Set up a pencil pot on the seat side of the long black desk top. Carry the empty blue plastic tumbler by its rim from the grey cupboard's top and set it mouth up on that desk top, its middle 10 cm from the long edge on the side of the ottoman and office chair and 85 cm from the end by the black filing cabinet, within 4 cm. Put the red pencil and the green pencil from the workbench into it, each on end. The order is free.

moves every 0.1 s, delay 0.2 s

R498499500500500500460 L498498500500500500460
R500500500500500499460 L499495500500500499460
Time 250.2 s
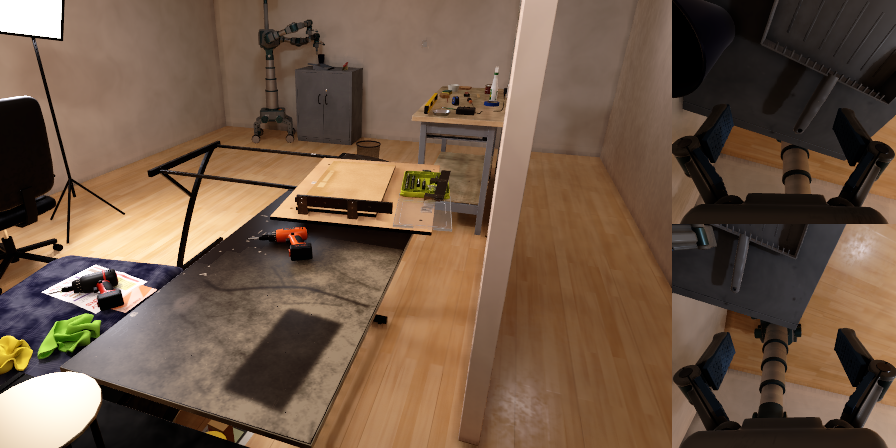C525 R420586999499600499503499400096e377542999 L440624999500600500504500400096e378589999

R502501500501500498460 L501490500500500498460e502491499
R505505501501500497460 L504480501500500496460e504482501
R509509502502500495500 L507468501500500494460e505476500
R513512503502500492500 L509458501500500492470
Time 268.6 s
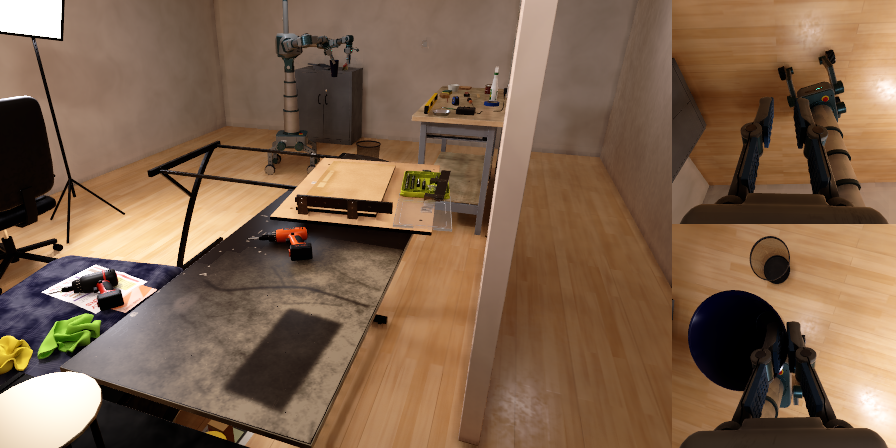C525 R493610999542590508495511401006e433556999 L530615999496600501459500409021e475577999

B511489498
B514486497
B517483497
B519481496
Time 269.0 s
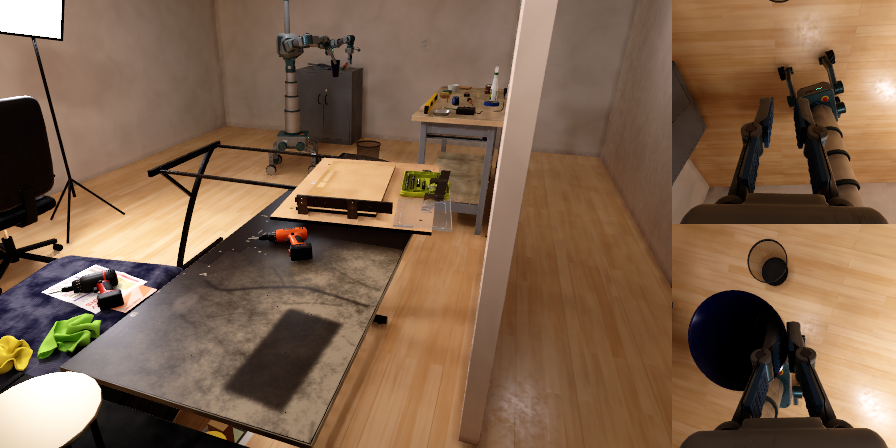C525 R497610999542591507494511401006e436556999 L534615999496600501459499409021e481577999

B522479496
B524477495
B527475495
B529472494
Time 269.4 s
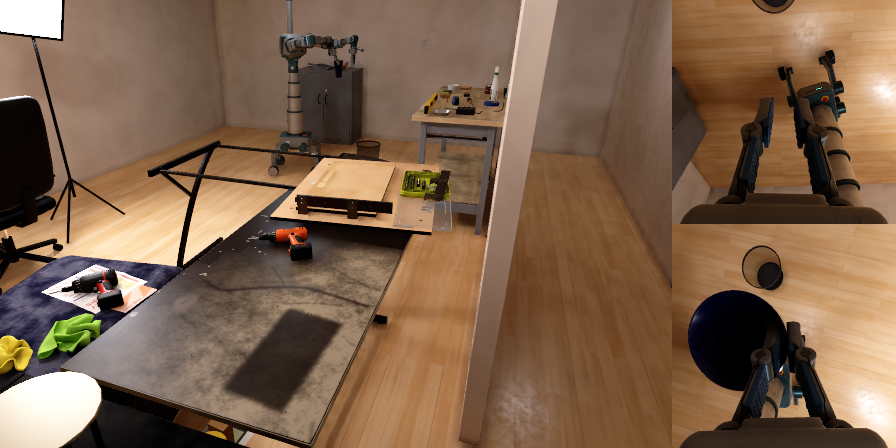C525 R505610999542590507493511401006e443556999 L543615999496600501458500409021e490577999

B531470494
B534467493
B536465493
B538462493
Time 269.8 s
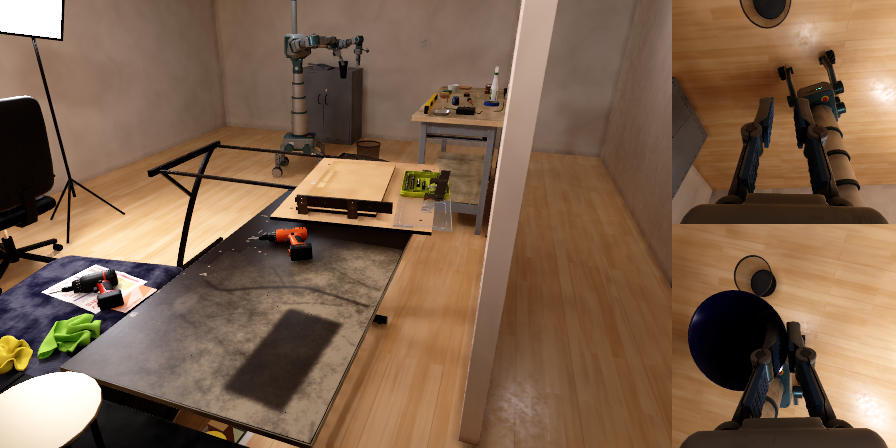C525 R515610999542590506492511401006e451556999 L554615999496600501456500410021e500577999

B540461492
B542459491
B543458491
B545456491
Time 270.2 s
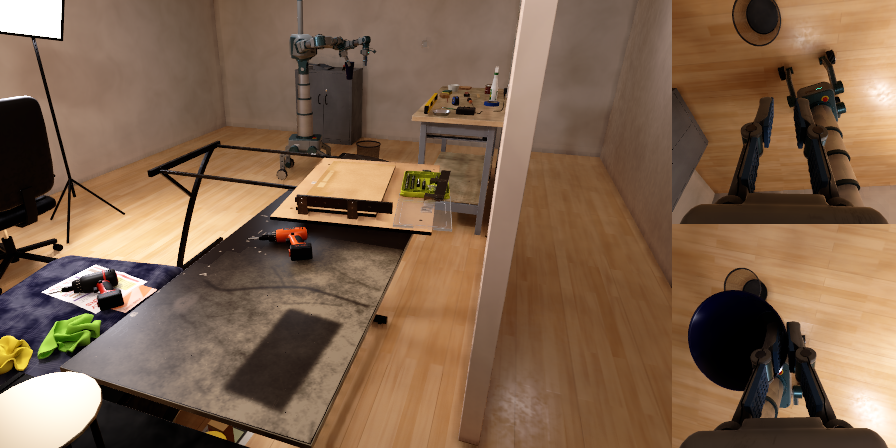C525 R531610999542590505489511401006e466556999 L571615999496600502454500411021e521577999

B547454491
B548453491
B549452491
B550451490
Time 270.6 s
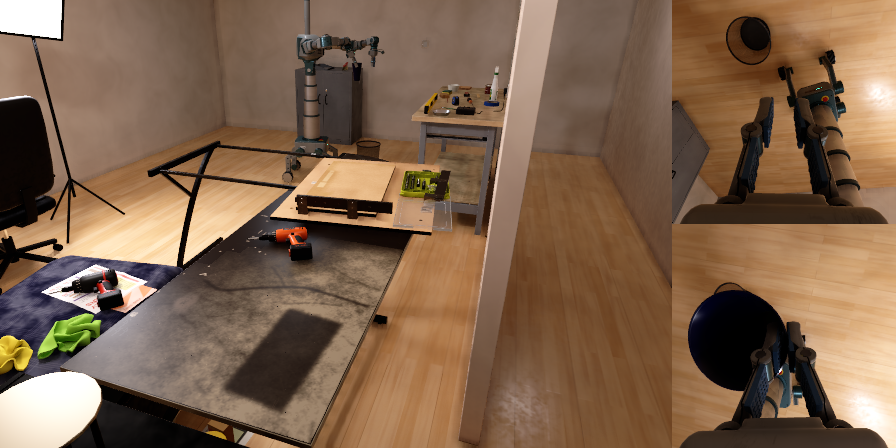C525 R548610999542590504486511402006e480556999 L589615999496600502451500413021e540577999

B551450489
B552449489
B553448490
B554447490
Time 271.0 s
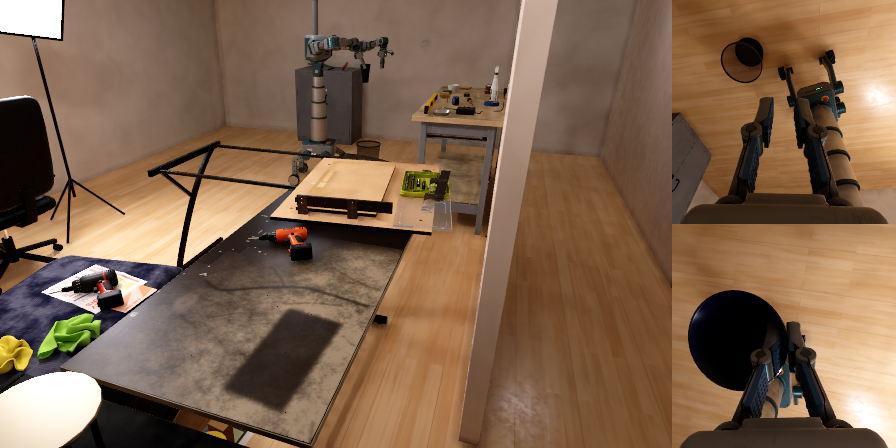C525 R564610999542590503483511402006e495556999 L608615999496600502449500414021e561577999

B553448489
B554447489
B554447489
B555446489
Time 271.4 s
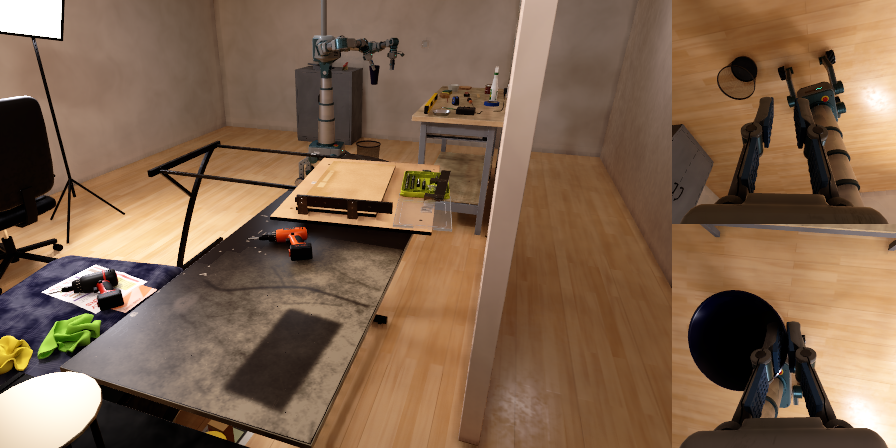C525 R581610999542591502480511403006e509556999 L627615999496600502446500416021e581577999

B555446489
B554447490
B554447490
B553448489
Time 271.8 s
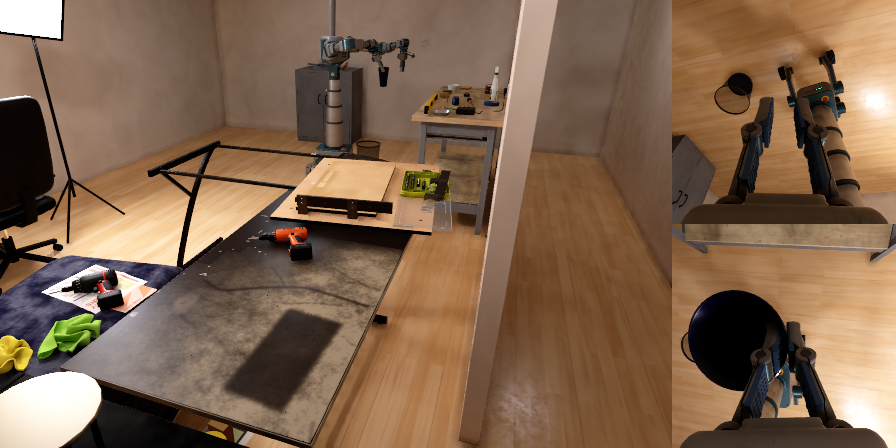C525 R597610999543591500477511403006e523556999 L645615999496600502443500418021e602577999

B553448489
B552449490
B550451490
B549452490
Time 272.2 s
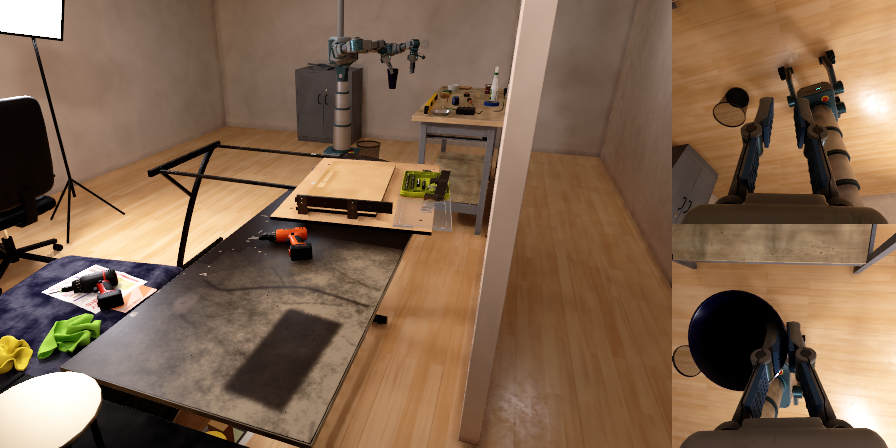C525 R610610999543590499474511404006e533556999 L659615999496600502441500419021e616577999

B549452490
B547454491
B546455491
B544457491
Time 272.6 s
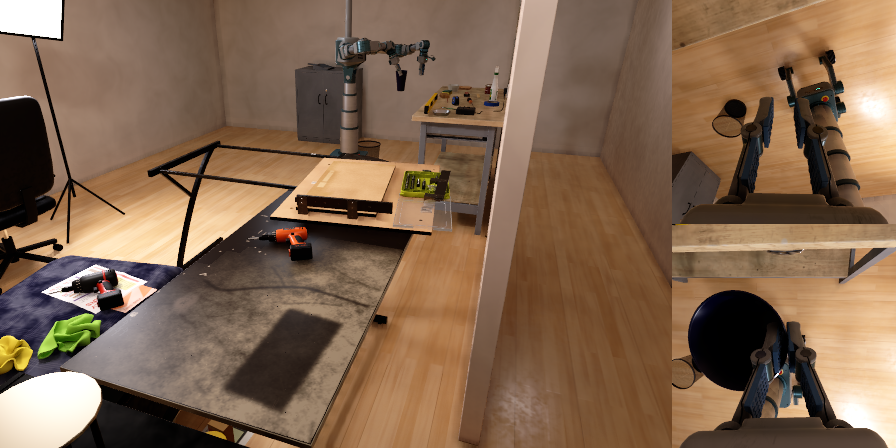C525 R624610999543590497471511405006e547556999 L675615999497600502438500421021e636577999

B543458492
L498498503 B541460492
B538462492
B536464493
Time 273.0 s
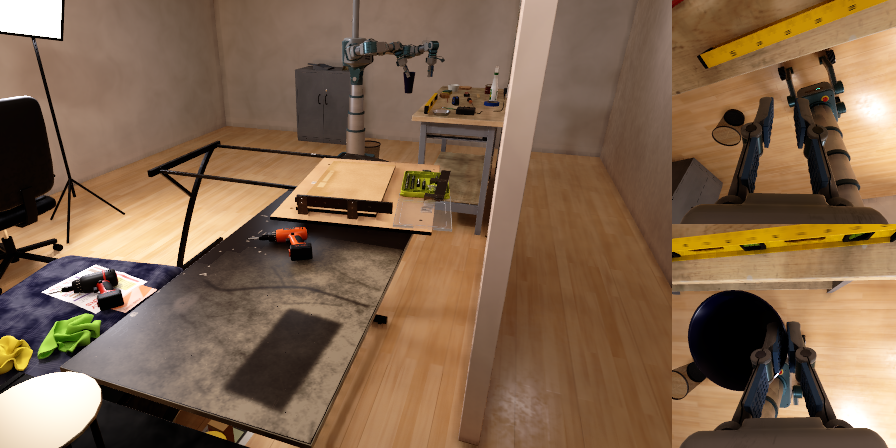C525 R635610999542590496469511406006e556556999 L687615999497600503436500423021e649577999

B535466493
B533469493
B530471494
B527473495
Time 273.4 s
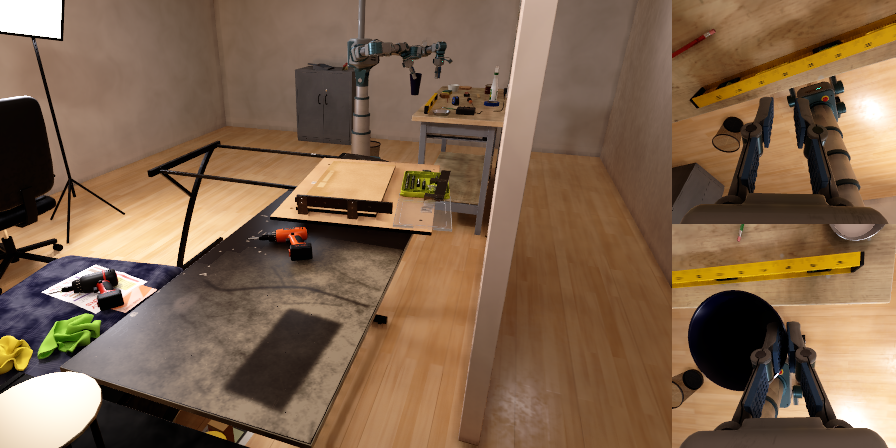C525 R643610999542590496467511406006e563556999 L696615999497600503435500424021e660577999

B525475495
B523478495
B521480496
B518483497
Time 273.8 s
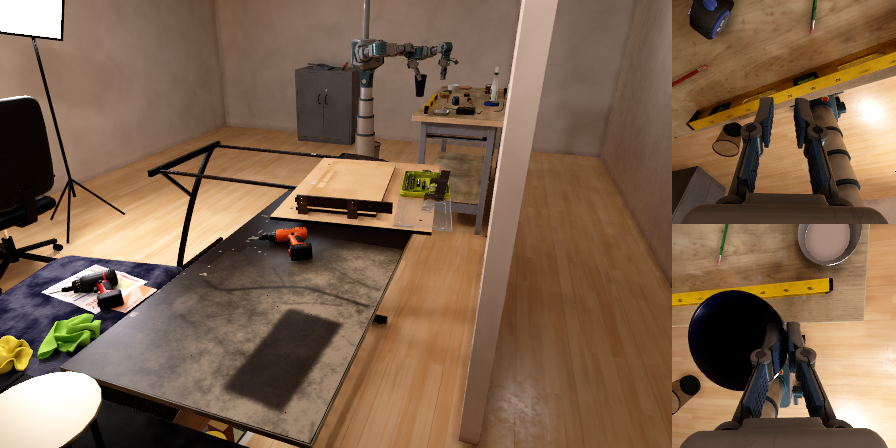C525 R648610999542590495465511407006e568556999 L702615999497600503433500425021e667577999

B515486497
B512488497
B509491498
B507493499
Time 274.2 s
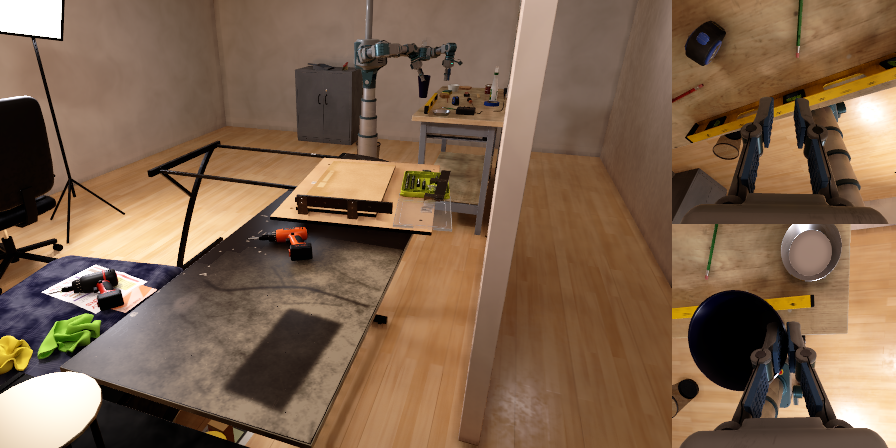C525 R651610999542591495464511407006e570556999 L705615999497600503433500426021e671577999

hold
hold
hold
L498503502
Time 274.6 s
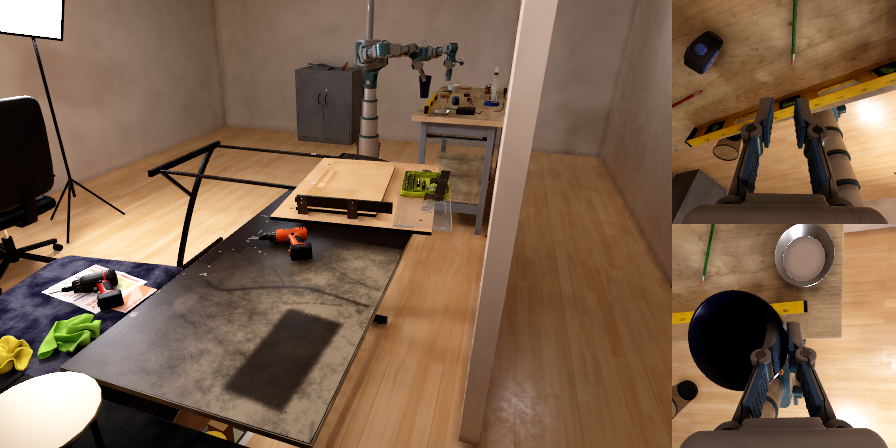C525 R652610999542591495464511407006e571556999 L707615999497600503433500426021e673577999

L498509500
L497519497499499499500
L495527496
L494536496499499498500
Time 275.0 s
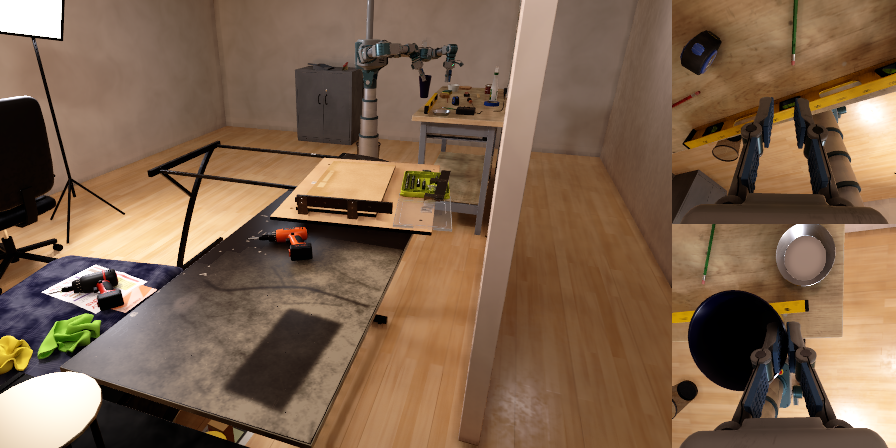C525 R652610999542590494464511407006e571556999 L706620999497600502433500426021e672580999

L494542495498499498500
L496546497
L497546498499499499500
L498539499
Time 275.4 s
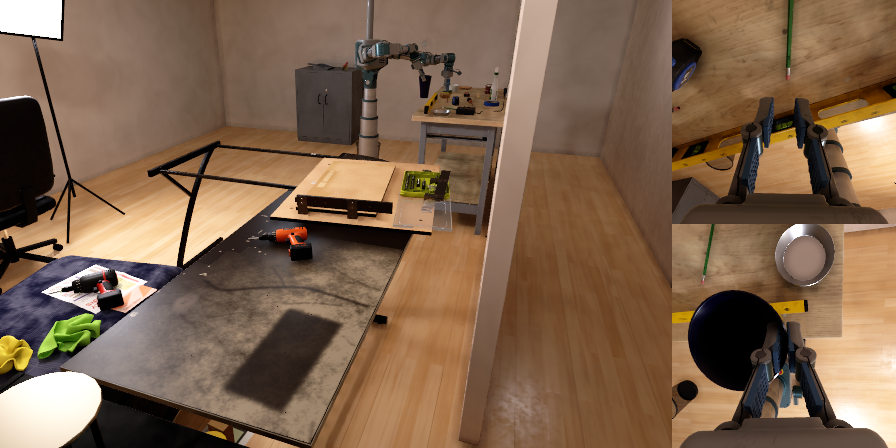C525 R652610999542590494464511407006e571556999 L704636999499600501434500425021e671587999

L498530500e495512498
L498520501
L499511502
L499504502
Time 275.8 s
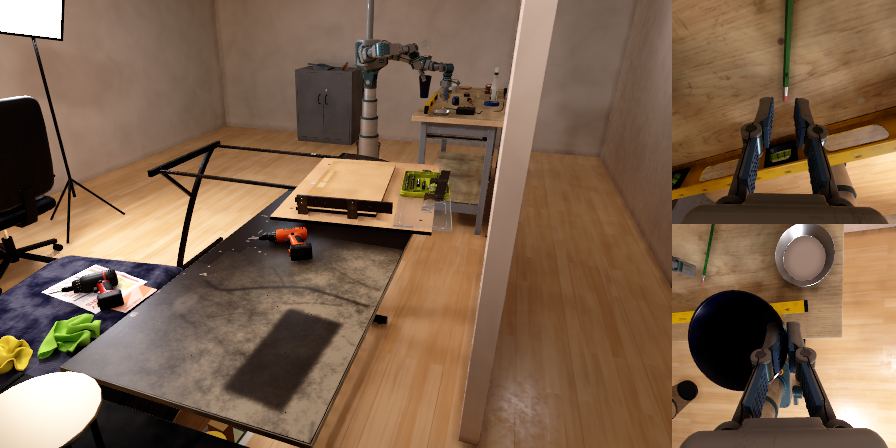C525 R652610999542590494464511407006e571556999 L704653999500600500435500424021e669596999

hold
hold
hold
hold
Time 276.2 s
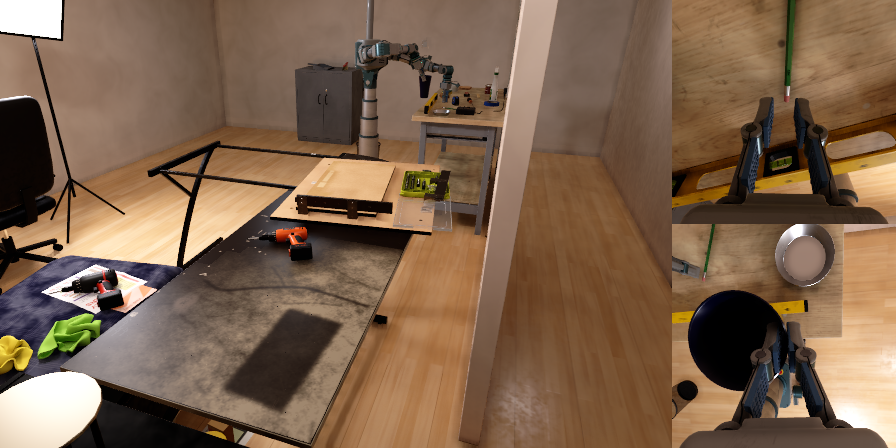C525 R652610999542590494464511407006e571556999 L704654999500600500435500424021e669597999

L499493501
L500487500
L503482497
L507481492
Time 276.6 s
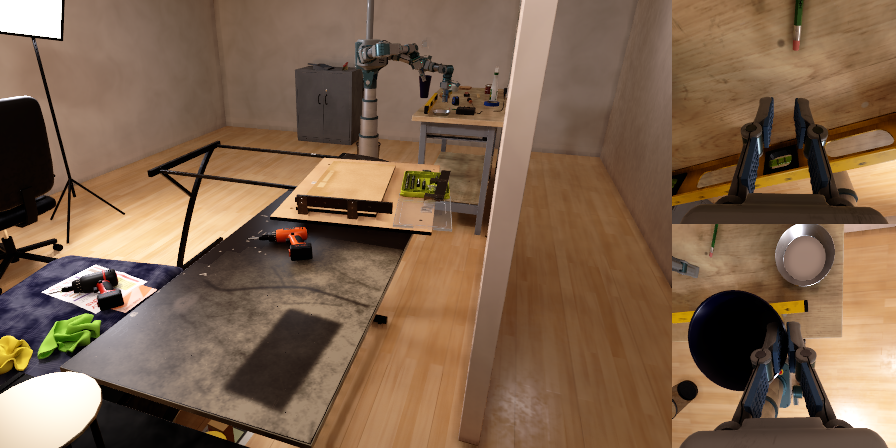C525 R652610999542590494464511407006e571556999 L704652999500600500435500424021e669596999

L512486486
L515496483499501499500
L513507485
L509515490
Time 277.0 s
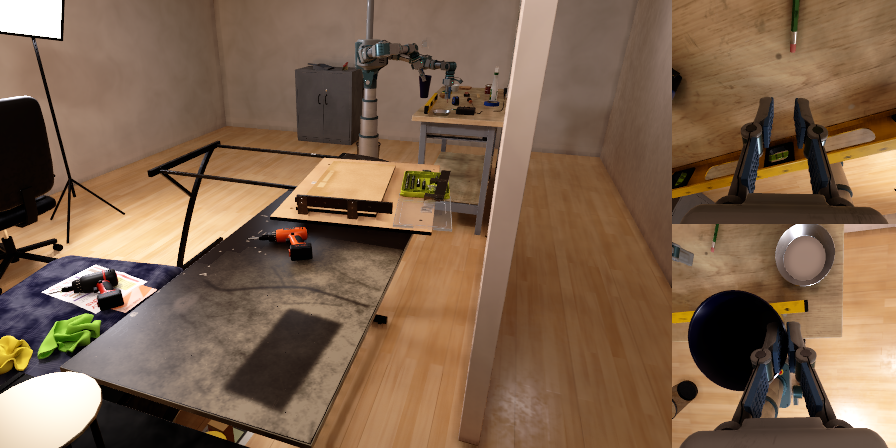C525 R652610999542590494464511407006e571556999 L709647999500600500434500425021e667591999

L504515496
L501512500
hold
hold
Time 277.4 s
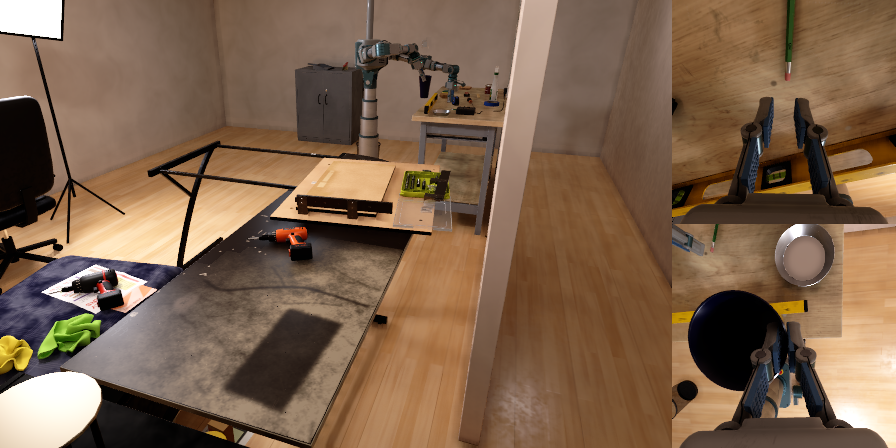C525 R652610999542590494464511407006e571556999 L712654999500600500434500425021e663592999

hold
hold
L498494502
L499489502
L502484499
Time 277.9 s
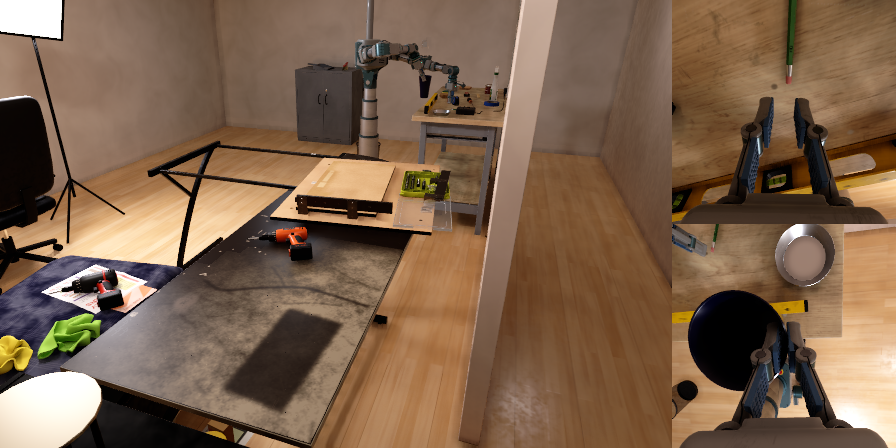C525 R652610999542590494464511407006e571556999 L712654999500600500434500425021e664592999

L505483495
L506489492
L505496494e468479445
Le469481451
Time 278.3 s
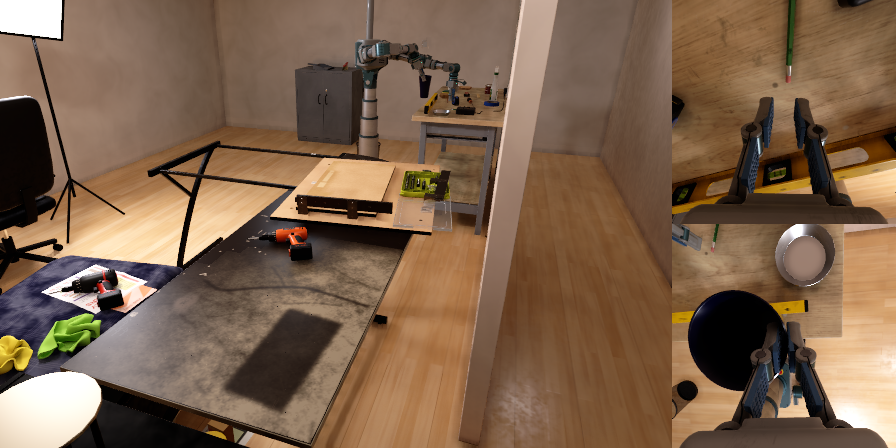C525 R652610999542590494464511407006e571556999 L714648999500600499434500425021e661587999

hold
L499496505501500498500
L496498504
hold
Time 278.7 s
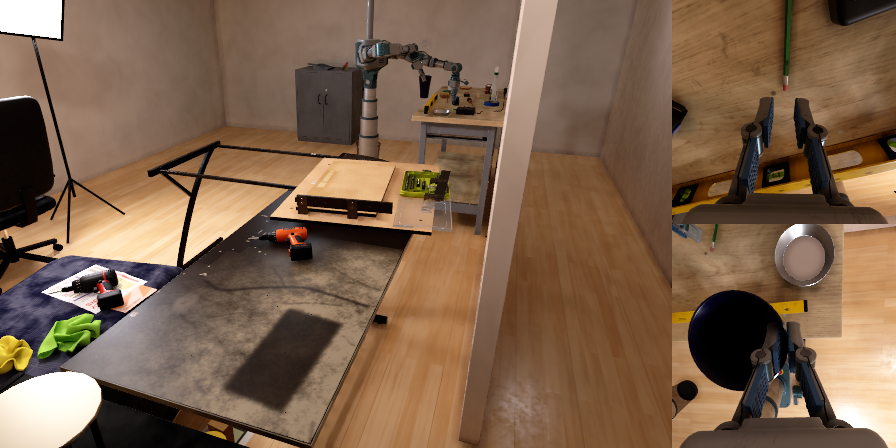C525 R652610999542590494464511407006e571556999 L716648999500600500434500425021e653581999

hold
hold
L499500502498500498500e515511518
L499505502496500497500e526521540
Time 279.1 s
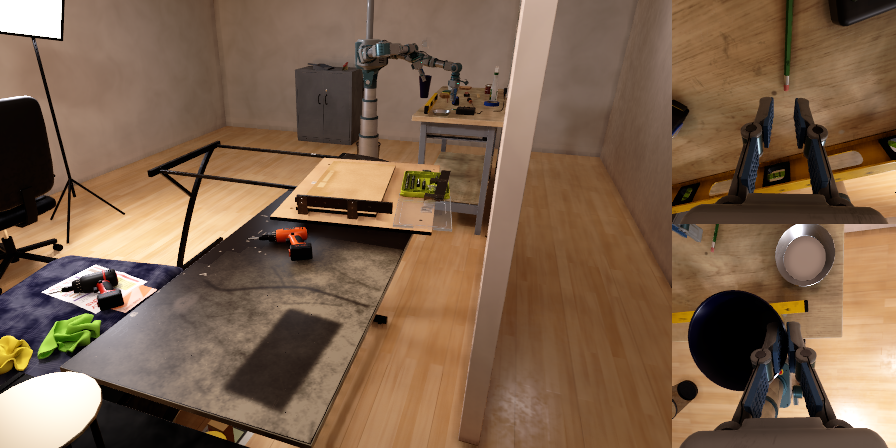C525 R652610999542590494464511407006e571556999 L716648999500600500434500425021e653582999

L499513504494500495500e525525543
L499519503493500493500
L499522500494500494500
L498523499496500497500
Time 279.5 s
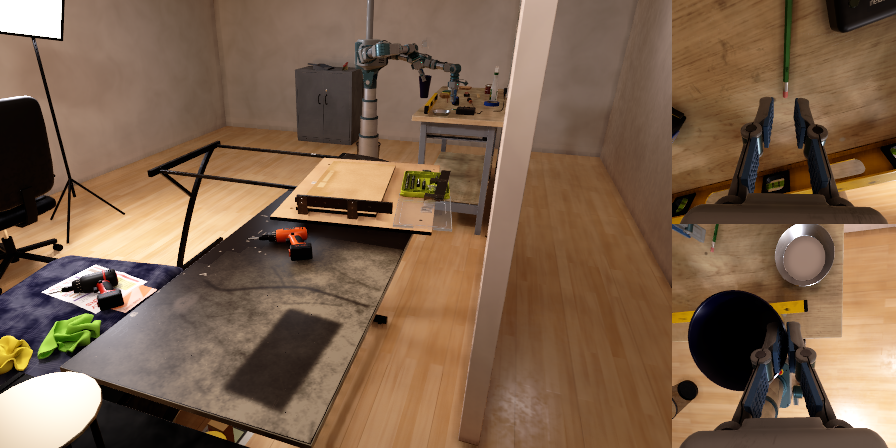C525 R652610999542590494464511407006e571556999 L716653999506600495434500425021e663591999

L498519500
L498514501499500499500
L498508502
L498504503
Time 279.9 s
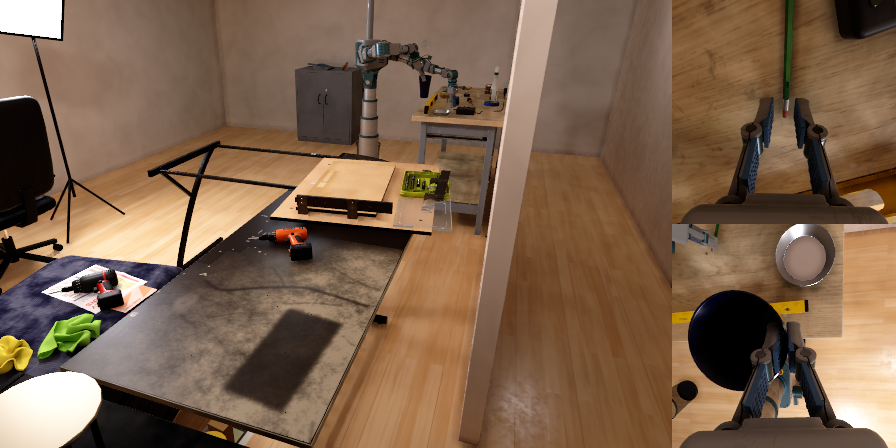C525 R652610999542590494464511407006e571556999 L716662999511599490434500425021e661596999

L499500503
hold
hold
L499500501
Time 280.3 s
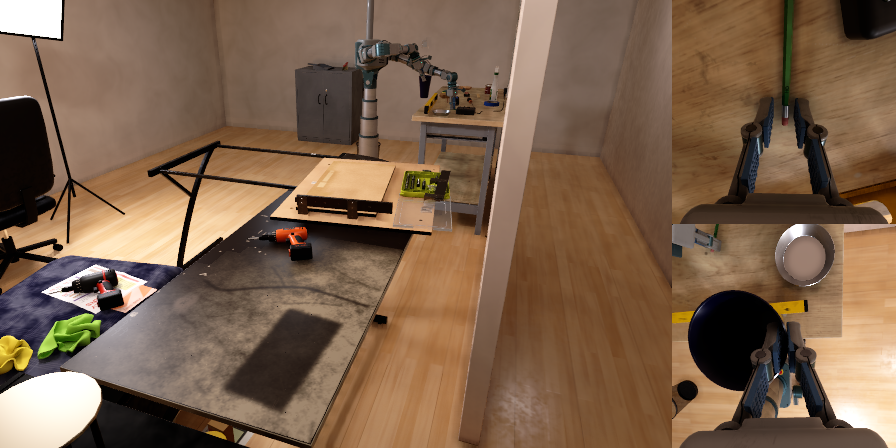C525 R652610999542590494464511407006e571556999 L716665999511599490434500425021e661597999

L499501501
hold
hold
L499501502500500500479
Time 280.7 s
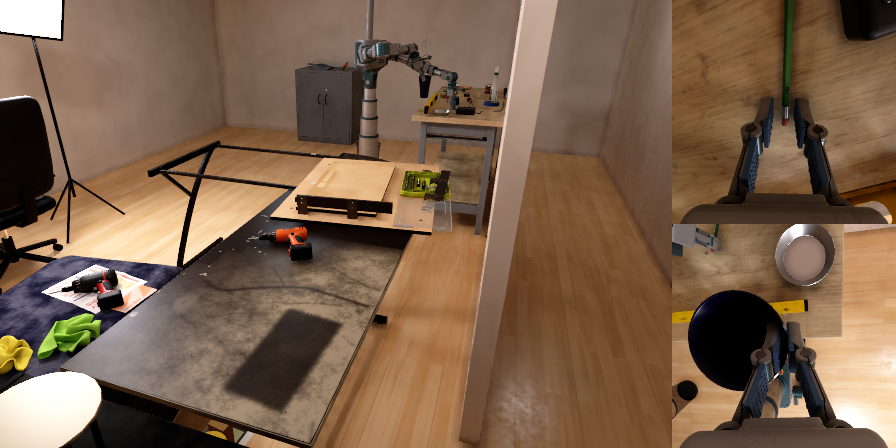C525 R652610999542590494464511407006e571556999 L716665999511599490434500425021e661597999

hold
L498501501499500500500
hold
L498500502
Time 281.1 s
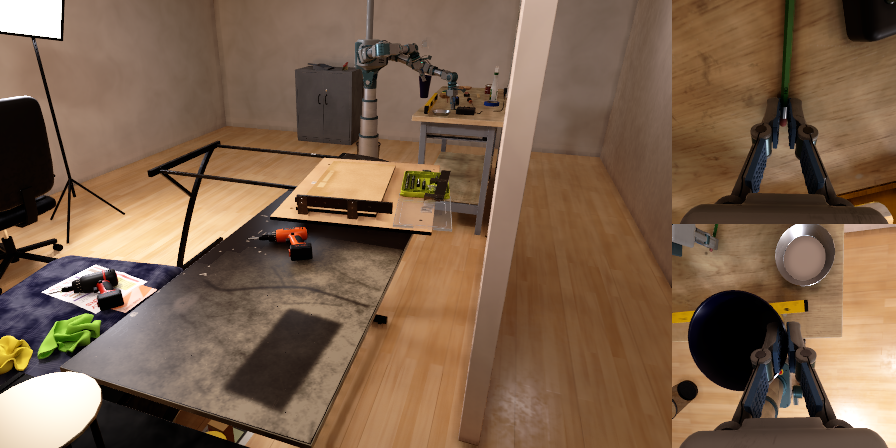C525 R652610999542590494464511407006e571556999 L717665999511599490434500425007e661597999

L498495502
L498487502
L497475502499499501500
L495466503499497503500
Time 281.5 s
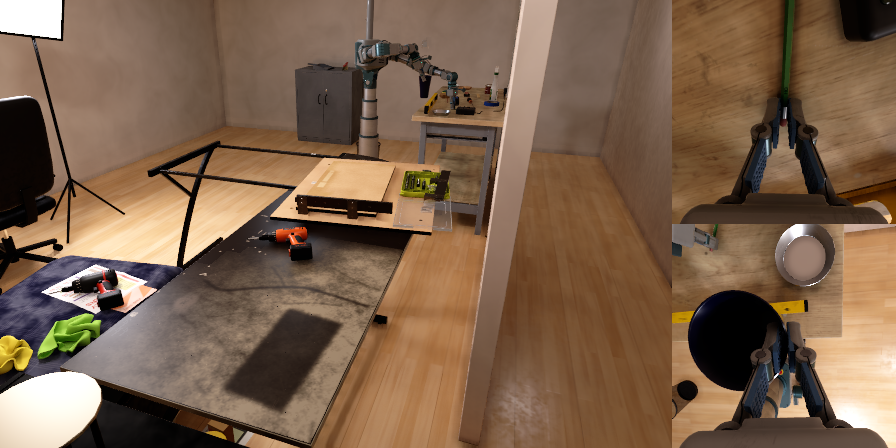C525 R652610999542590494464511407006e571556999 L717664999511599490434500425007e661597999

L491461503498495505500
L488461502496492508500
L484466502495489510500e507488509
L482469502494487512500
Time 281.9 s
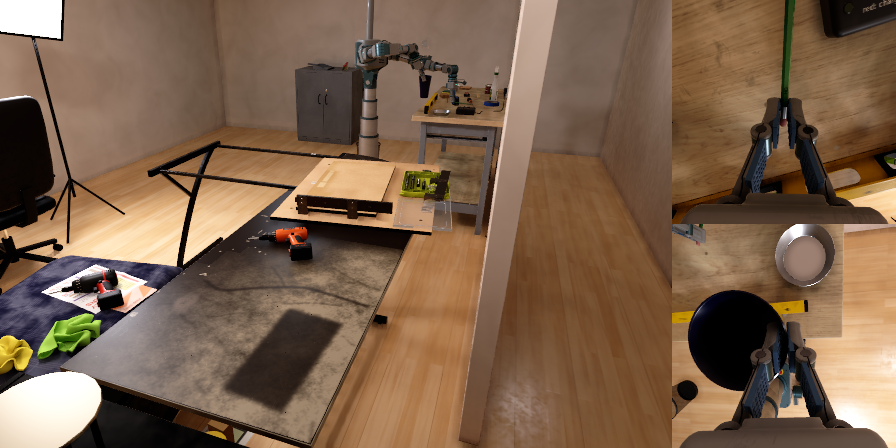C525 R652610999542590494464511407006e571556999 L714650999507599488438495422007e665593999

L482470503494487513500
L481471503494487513500
L481470502494486513500
L481471501494486513500
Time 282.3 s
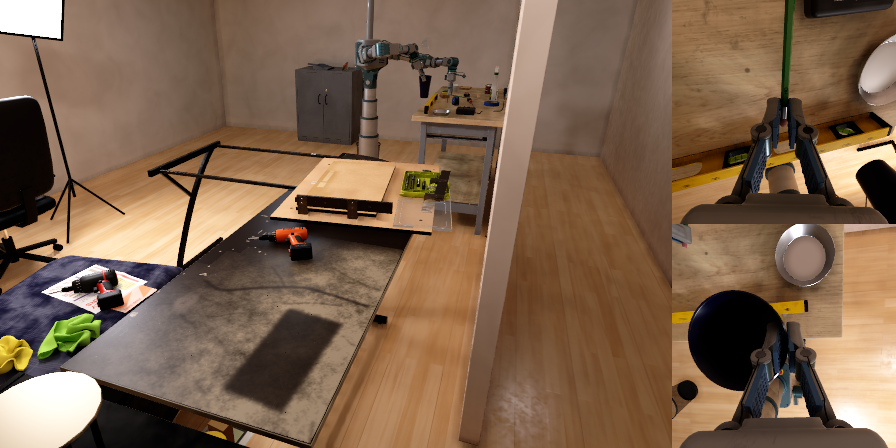C525 R652610999542590494464511407006e571556999 L706635999492597478459477412007e669590999

L481471501493487514500
L481471502493487513500
L482471502494486513500
L482470501494486513500
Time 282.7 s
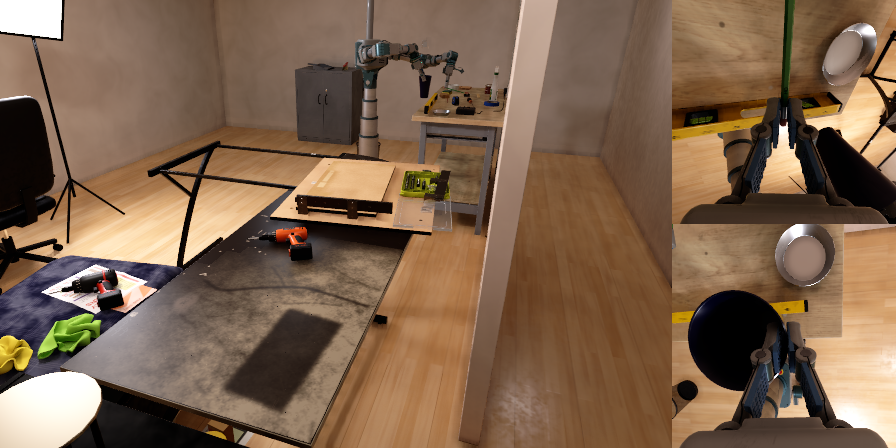C525 R652610999542590494464511407006e571556999 L699623999480592466483463409007e670591999

L482470501493487513500e502501511
L481470502493487513500
L482471502493487513500
L482471501493487513500
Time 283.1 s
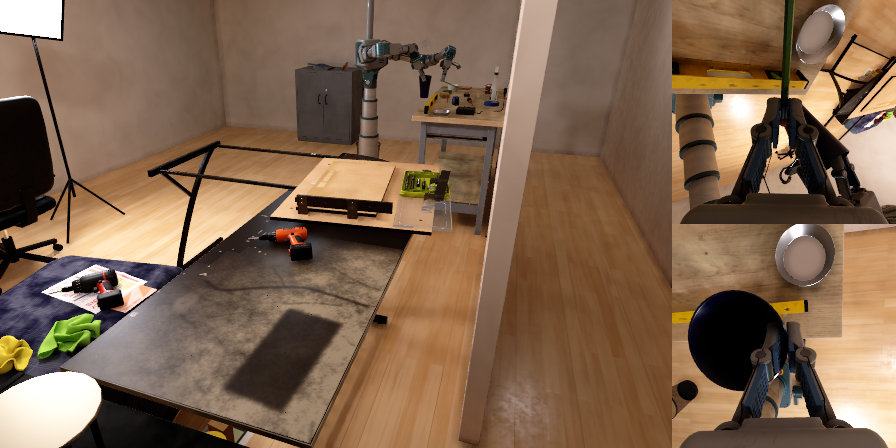C525 R652610999542590494464511407006e571556999 L691611999473584453510454412007e671592999

L483470501494487513500
L483470502494487513500
L483470502493487512500
L482471502493487512500
